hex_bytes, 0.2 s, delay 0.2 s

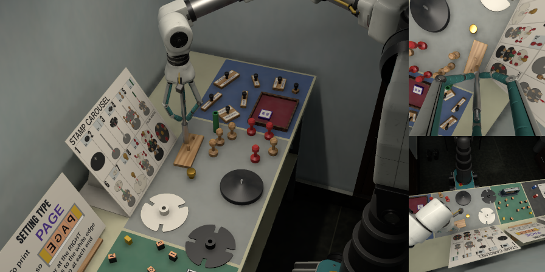R -104 1019 1127, 0 100 0, -89 0 46, 14, tips 0 -13 199, 12 6 199, -12 6 199. Base. Camera 1140, -3 70 71, 100 4 0

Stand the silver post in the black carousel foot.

8047F47387F58057F1FFF8008128017F27F980080F7F8800800800800
